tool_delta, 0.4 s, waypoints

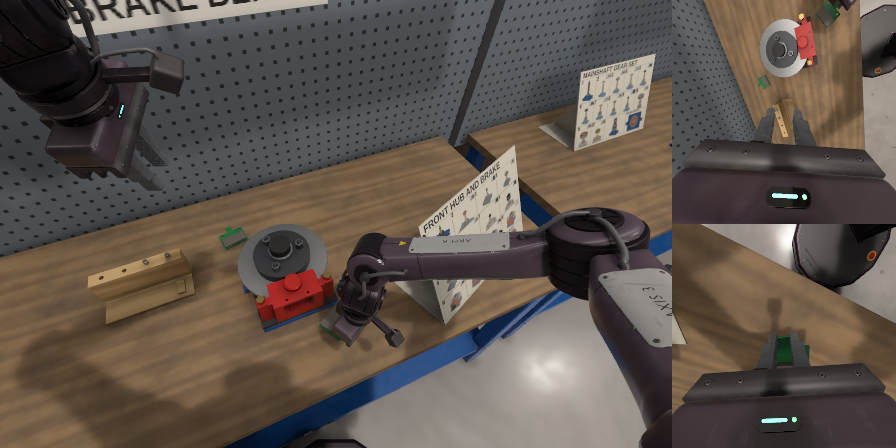R 41 716 268, -4 100 3, -62 1 -78, 18. L -233 268 308, 0 96 29, 2 29 -96, 26. Base. Head 0 50. Camera 788, 0 77 63, 100 0 0

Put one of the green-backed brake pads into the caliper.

R452577481503499563482 L499500500 B500500500
